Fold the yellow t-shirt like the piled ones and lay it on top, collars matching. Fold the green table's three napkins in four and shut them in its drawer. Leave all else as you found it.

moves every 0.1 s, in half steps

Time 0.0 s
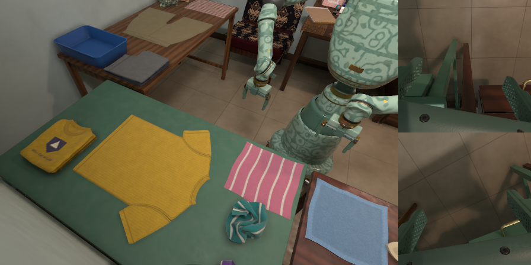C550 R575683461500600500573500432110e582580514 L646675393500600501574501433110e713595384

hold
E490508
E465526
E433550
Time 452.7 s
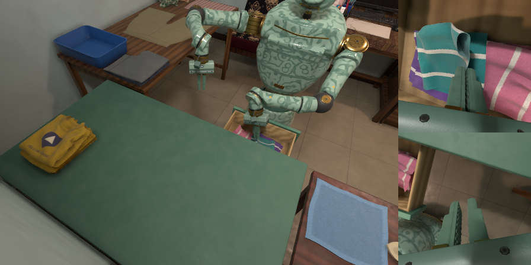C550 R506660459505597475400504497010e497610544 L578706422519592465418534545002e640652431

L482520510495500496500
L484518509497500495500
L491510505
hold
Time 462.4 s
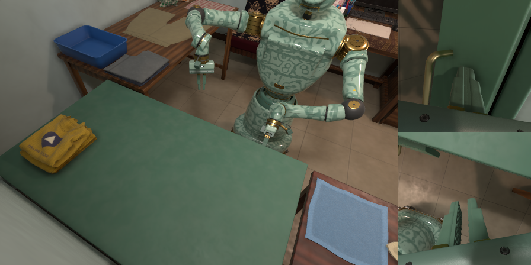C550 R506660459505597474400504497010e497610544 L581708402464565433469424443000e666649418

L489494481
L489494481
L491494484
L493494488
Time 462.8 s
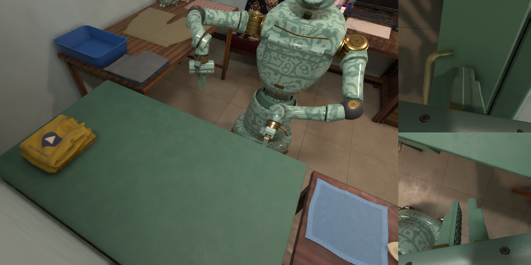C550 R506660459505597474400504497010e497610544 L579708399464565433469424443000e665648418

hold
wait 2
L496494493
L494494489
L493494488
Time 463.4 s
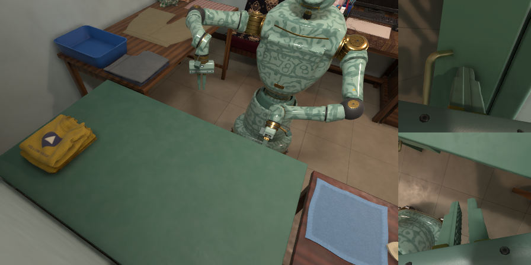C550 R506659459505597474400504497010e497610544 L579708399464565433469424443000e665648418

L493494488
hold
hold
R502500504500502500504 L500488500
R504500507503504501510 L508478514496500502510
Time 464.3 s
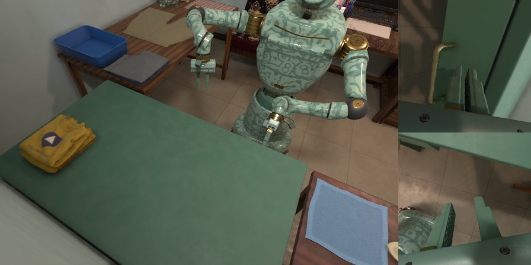C550 R508660461504597475400504502036e497610546 L583701407463565434469424443004e668646417

R512498514503506501500 L530462534509502491500
R512498514503506501509 L539456529514502488528
R511498517503506501500 L548450521517504486500
R511498517503506501510 L554448516519506485513
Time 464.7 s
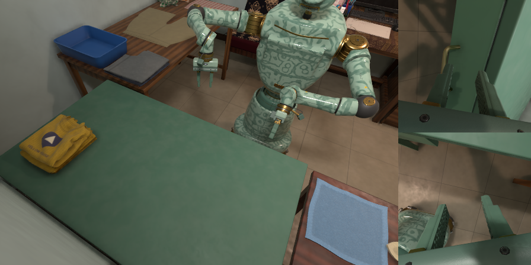C550 R511660464502597477400503506055e497610547 L592692412467574442461433437044e674641414

R511498517503508501500 L560446510521504484500e548442483
R511498517503508501509 L563448506521504484512e551438485
R511500517502508499500 L562448505518508483500
R511500517502508499509 L562452505516510484511
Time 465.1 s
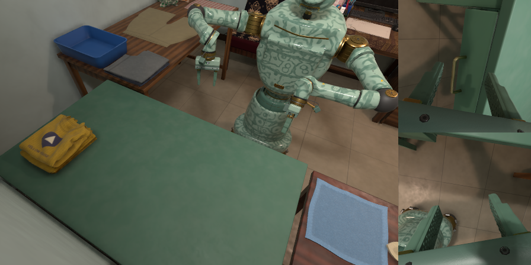C550 R513660468501598479401503512073e497610549 L605681414474585454450447431068e685630412

R512498518503506501500 L561452503515512485500
R511498517503506501508 L560454501515512485510
R513498516503506501500 L559458499515514485500
R510500515503506501508e501490506 L558460498513514486509
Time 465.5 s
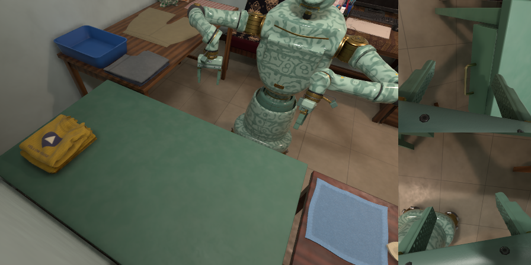C550 R515660471499598481401502517089e497610550 L618672414479591465439460432087e697621413

R510498515503506501500e501492506 L557462496511512487500
R510498515503506501506 L554464495511510487507
R509500513502506499500 L550468495509510488500
R508500511500506500505 L546472493509510491506
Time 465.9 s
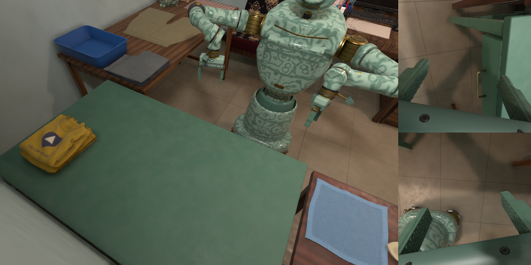C550 R517660473498598482402502521100e497609552 L629665413484595473431470435100e708616416

R508498510501504502500 L541476491509508491500
R507498508501504502500 L535480492507506492500
R503498505 L520488496504504495500
hold
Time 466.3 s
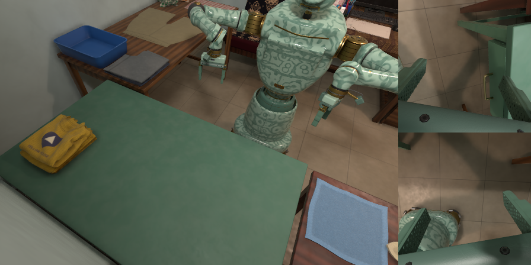C550 R518659475497598483403501523100e497609552 L634662411487597478427476436100e714614418

hold
hold
hold
hold
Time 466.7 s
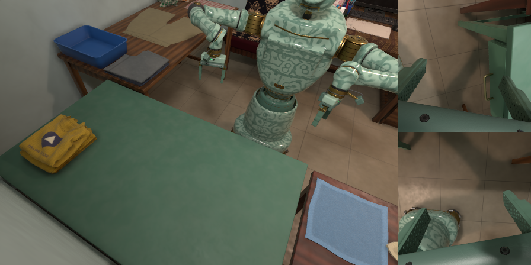C550 R518659475497598483403501523100e497609552 L634662411487597478427476436100e714614418

hold
hold
hold
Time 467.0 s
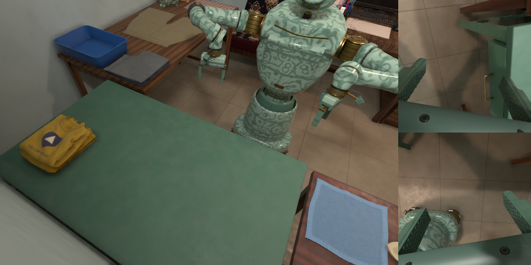C550 R518659475497598483403501523100e497609552 L634662411487597478427476436100e714614418

R501500502
done
